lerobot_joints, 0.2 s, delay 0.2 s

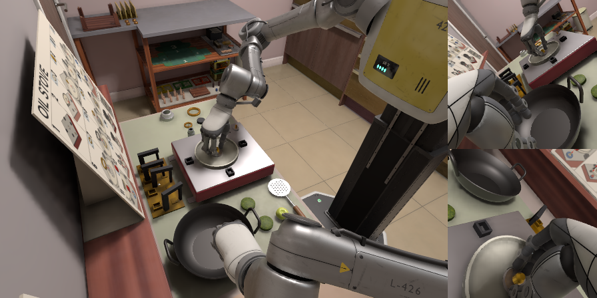R joints 23 59 -51 127 28 -60 44, 533 -229 86, 0 -2 -100, 90 44 -1, 22, tips 15 31 134, 26 68 135, 6 69 135, -11 45 66. L joints 55 48 -51 86 110 -62 -57, 666 141 158, 0 -20 -98, 1 98 -20, 26, tips 15 -30 134, 25 -71 135, 7 -72 135, -11 -43 71. Torso joints 794. Base. Camera 799 350 699, -32 -64 -69, -90 44 1
{"right_j1.pos": 23.5, "right_j2.pos": 59.0, "right_j3.pos": -51.3, "right_j4.pos": 126.9, "right_j5.pos": 27.8, "right_j6.pos": -60.4, "right_j7.pos": 44.4, "right_grip.pos": 21, "right_thumb_x.pos": 15.4, "right_thumb_y.pos": 31.1, "right_thumb_z.pos": 134.0, "right_index_x.pos": 25.9, "right_index_y.pos": 68.3, "right_index_z.pos": 135.0, "right_middle_x.pos": 6.3, "right_middle_y.pos": 69.2, "right_middle_z.pos": 135.0, "right_ring_x.pos": -10.6, "right_ring_y.pos": 44.8, "right_ring_z.pos": 66.1, "left_j1.pos": 55.2, "left_j2.pos": 47.7, "left_j3.pos": -51.1, "left_j4.pos": 85.7, "left_j5.pos": 110.1, "left_j6.pos": -62.0, "left_j7.pos": -56.7, "left_grip.pos": 25, "left_thumb_x.pos": 15.1, "left_thumb_y.pos": -29.6, "left_thumb_z.pos": 134.0, "left_index_x.pos": 25.4, "left_index_y.pos": -71.1, "left_index_z.pos": 135.3, "left_middle_x.pos": 6.6, "left_middle_y.pos": -71.6, "left_middle_z.pos": 135.0, "left_ring_x.pos": -11.1, "left_ring_y.pos": -43.3, "left_ring_z.pos": 70.8, "t1.pos": 793.8, "forward.pos": 0.0, "left.pos": 0.0, "turn_left.pos": 0.0}

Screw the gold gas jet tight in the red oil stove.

{"right_j1.pos": 43.7, "right_j2.pos": 69.0, "right_j3.pos": -66.0, "right_j4.pos": 118.8, "right_j5.pos": 79.4, "right_j6.pos": -39.9, "right_j7.pos": -19.1, "right_grip.pos": 20, "right_thumb_x.pos": 15.8, "right_thumb_y.pos": 31.7, "right_thumb_z.pos": 134.1, "right_index_x.pos": 25.9, "right_index_y.pos": 68.2, "right_index_z.pos": 135.0, "right_middle_x.pos": 6.2, "right_middle_y.pos": 69.3, "right_middle_z.pos": 135.0, "right_ring_x.pos": -10.6, "right_ring_y.pos": 43.7, "right_ring_z.pos": 70.7, "left_j1.pos": 55.3, "left_j2.pos": 47.7, "left_j3.pos": -51.0, "left_j4.pos": 85.7, "left_j5.pos": 110.1, "left_j6.pos": -62.0, "left_j7.pos": -56.7, "left_grip.pos": 25, "left_thumb_x.pos": 15.3, "left_thumb_y.pos": -29.3, "left_thumb_z.pos": 133.5, "left_index_x.pos": 25.4, "left_index_y.pos": -71.4, "left_index_z.pos": 135.4, "left_middle_x.pos": 6.6, "left_middle_y.pos": -71.8, "left_middle_z.pos": 135.1, "left_ring_x.pos": -11.1, "left_ring_y.pos": -43.3, "left_ring_z.pos": 70.9, "t1.pos": 793.1, "forward.pos": 0.0, "left.pos": -0.2, "turn_left.pos": 0.0}
